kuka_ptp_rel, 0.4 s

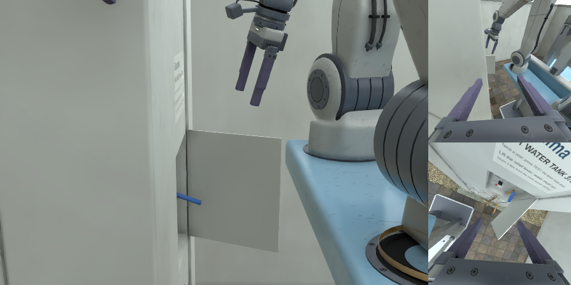R joints 70 -12 136 17 44 80, 424 -429 1278, 27 -12 -96, 30 -93 21, 80. L joints 10 10 102 51 109 62, 553 52 1457, -39 -82 -43, -92 37 14, 80. Torso joints 919. Camera 468 572 1419, 3 -97 -24, -100 -3 -1

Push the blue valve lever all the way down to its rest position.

R: PTP_REL {A1 -0.03, A2 3.16, A3 3.29, A4 2.55, A5 -6.11, A6 -3.27}
L: PTP_REL {A1 -0.02, A2 0.20, A3 0.18, A4 -0.09, A5 -0.26, A6 -0.30}
SET_torso({t1 27.6})
